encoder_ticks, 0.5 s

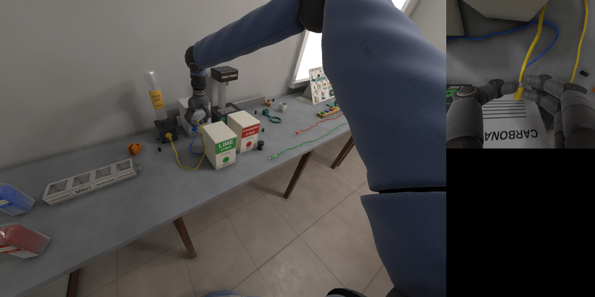R joints 120 7 -128 81 -51 32 55, 895 75 120, 7 12 -99, -41 91 8, 7, tips 0 -16 158, 15 14 160, -15 13 161. Torso joints 563. Base. Head -5 40. Camera 142 -9 568, 76 -6 -65, -8 -100 0
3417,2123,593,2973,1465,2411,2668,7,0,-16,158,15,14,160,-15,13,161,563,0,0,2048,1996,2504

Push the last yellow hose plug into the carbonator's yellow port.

3332,2167,607,2919,1437,2373,2468,0,0,-11,155,15,10,158,-15,6,158,563,0,0,2048,1997,2504
